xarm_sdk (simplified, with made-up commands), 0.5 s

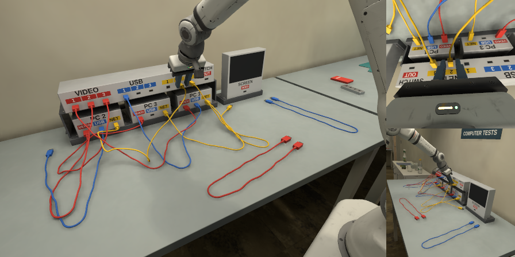R 718 -68 152, 52 -15 -84, 27 96 0, 24. Camera 141 381 412, 65 -55 -53, -67 -74 -5
arm.set_servo_cartesian([717.8, -68.1, 152.0, 179.8, 32.9, 164.1])
arm.set_gripper_position(184)

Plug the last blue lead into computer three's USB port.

arm.set_servo_cartesian([660.4, -102.3, 182.5, 180.5, 32.8, 166.2])
